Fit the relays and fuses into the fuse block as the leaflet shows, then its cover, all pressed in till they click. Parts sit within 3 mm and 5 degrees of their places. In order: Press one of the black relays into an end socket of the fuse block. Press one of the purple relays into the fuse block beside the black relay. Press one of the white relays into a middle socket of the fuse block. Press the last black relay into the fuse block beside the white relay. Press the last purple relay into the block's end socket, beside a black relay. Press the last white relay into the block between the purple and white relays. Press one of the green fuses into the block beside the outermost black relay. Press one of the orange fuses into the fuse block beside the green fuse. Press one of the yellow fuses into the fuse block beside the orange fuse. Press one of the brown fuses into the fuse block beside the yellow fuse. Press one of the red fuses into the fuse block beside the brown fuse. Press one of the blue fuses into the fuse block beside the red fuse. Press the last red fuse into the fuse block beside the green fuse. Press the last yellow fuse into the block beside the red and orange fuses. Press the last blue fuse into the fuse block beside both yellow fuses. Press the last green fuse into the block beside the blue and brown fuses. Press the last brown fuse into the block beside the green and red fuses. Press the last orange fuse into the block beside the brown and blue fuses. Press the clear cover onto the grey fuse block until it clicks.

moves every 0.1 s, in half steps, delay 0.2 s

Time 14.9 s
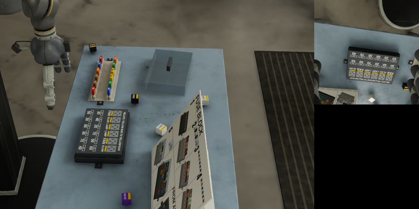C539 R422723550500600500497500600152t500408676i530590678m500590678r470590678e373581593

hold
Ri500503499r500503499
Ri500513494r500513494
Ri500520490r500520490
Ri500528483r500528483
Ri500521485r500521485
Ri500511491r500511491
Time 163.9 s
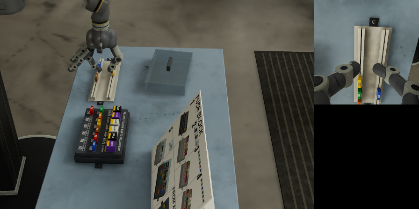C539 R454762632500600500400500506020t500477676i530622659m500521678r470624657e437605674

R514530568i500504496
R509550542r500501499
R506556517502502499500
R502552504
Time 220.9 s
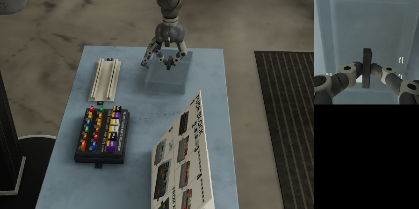C539 R516769650500600500402500520007t500483675i530598675m500514677r470596676e448638686

R488424479500498500500
R476432463i500497501
R462452443501498502500
R453472427
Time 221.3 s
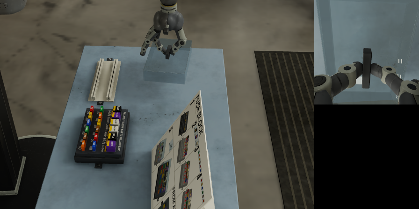C539 R512753645501600500402501519007t500483675i530596675m500514677r470594676e444625686

R447488419501496502500
R446496417
R443500416498496501500
R443498416
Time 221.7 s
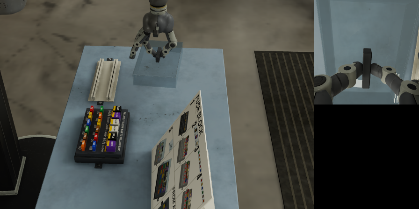C539 R501750628500600501401500516007t500483675i530595676m500514677r470594676e444617677

R444498418500498500500
R446498417500496500500
R443498416
R443498416501498502500
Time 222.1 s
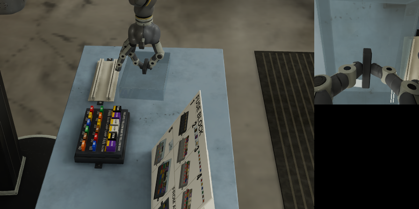C539 R489750609500600500401500513007t500483675i530595676m500514677r470594676e444613665

R446498417501496502500
R445498415498496501500
R443498416
R444498418500498500500
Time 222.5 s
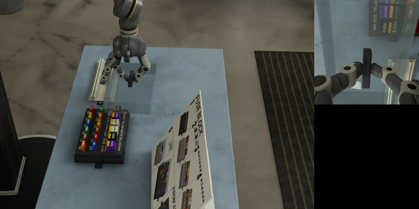C539 R476750590500600500401500511007t500483675i530595676m500514677r470594676e444610651

R444498418500496500500
R443498416500496500500
R444498418500496500500
R449504422
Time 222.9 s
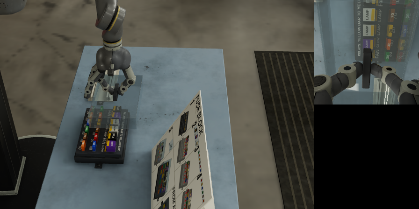C539 R464750572500600500400500508007t500483675i530595676m500514677r470594676e443609636

R462522443
R478538466498498501500
R492540488
R497534499
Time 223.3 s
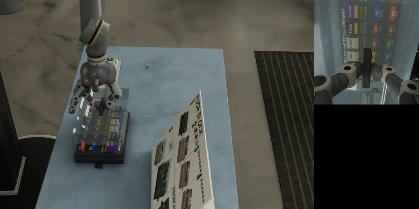C539 R455755559500600500400500506007t500483675i530595676m500514677r470594676e442613624

R498518501
hold
hold
hold
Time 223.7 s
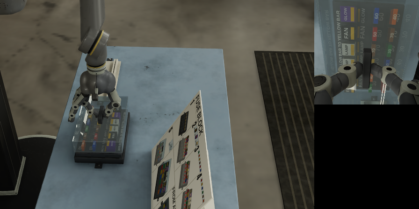C539 R455760558500600500400500506007t500483675i530595676m500514677r470594676e443616622

R501502502500502500500
R501506502
R500510500
R500514500
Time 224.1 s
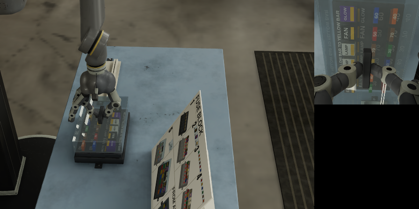C539 R455761559500600500400500507007t500483675i530595676m500514677r470594676e444617622

R500516500
R500514500
R500514500
R500516500
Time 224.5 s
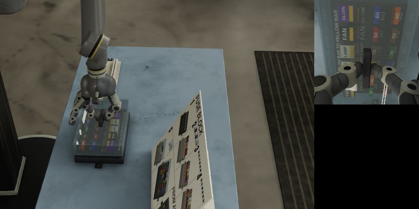C539 R455765559499600500400499507007t500483675i530595676m500514677r470594676e444620621

R500518500
R498520501
R499520503
R499516503
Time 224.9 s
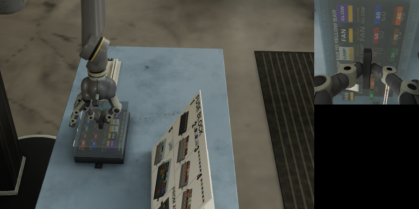C539 R455766558500600500400500507007t500484674i530595676m500514677r470594676e445621620

R499508503
R499500503
R500494500
R500490500
R501490502
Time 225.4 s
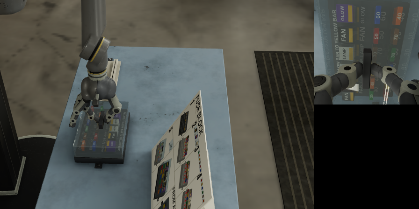C539 R455766558499600500400500507007t500484675i530595676m500514677r470594676e445621621

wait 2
R500494500t500511496m500483493
R500496500t500500499m500499500
Rt500498500m500501500
Rt500500499m500499500
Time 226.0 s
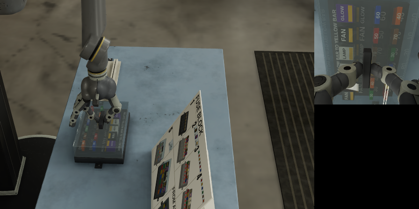C539 R455766558499600500400499507008t500483675i530595676m500515678r470594676e445621621

R499486503t500499500m500500499
R499470503t500498500i500502499m500502499r500502499
R497452503t500487500i500514492m500512499r500513493
R495442504t500494501i500517491m500506500r500516492
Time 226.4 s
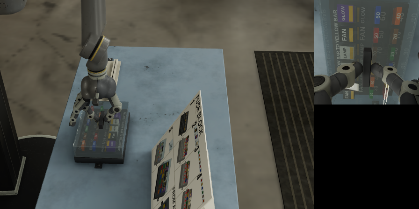C539 R455763559500600500400500507013t500481675i530595676m500517678r470594676e444618622

R487440510t500489501i500516490m500511501r500521488
R478440519t500486501i500514490m500514501r500513492
R471440527t500487500i500513491r500512491
R466442531r500508493e463440526
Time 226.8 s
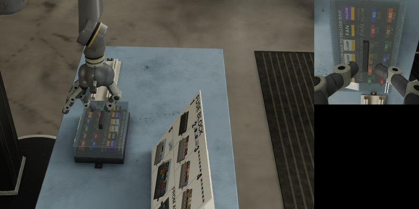C539 R453751561500600500400500507032t500471676i530612666m500527678r470614666e440607628

R465444534i500506496r500506495e462442527
R467448533r500504497e466450531
R474460525i500501499e472464526
R482472517e480478518
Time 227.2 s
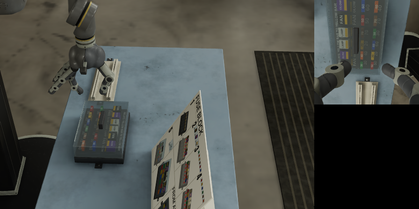C539 R446738567500600499400500507054t500460676i530624657m500538678r470623658e431594634

R491486509i500502498e492490510
Re501498502
hold
hold
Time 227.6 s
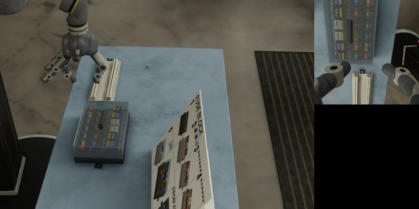C539 R442732571500600500400500507054t500460676i530622659m500538678r470625657e428591637

hold
hold
hold
hold
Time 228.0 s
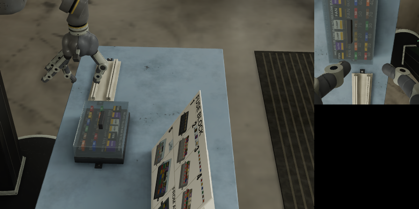C539 R442733571500600500400500507054t500460676i530622659m500538678r470625657e429591637

hold
hold
hold
hold
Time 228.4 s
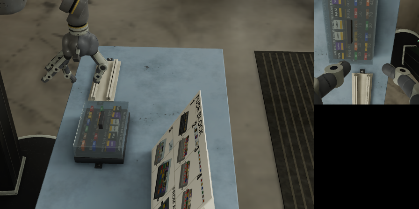C539 R442733571500600500400500507054t500460676i530622659m500538678r470625657e429591637

hold
hold
hold
hold
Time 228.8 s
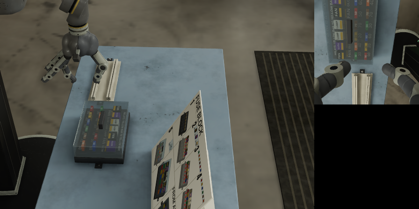C539 R442733571500600500400500507054t500460676i530622659m500538678r470625657e429591637

done
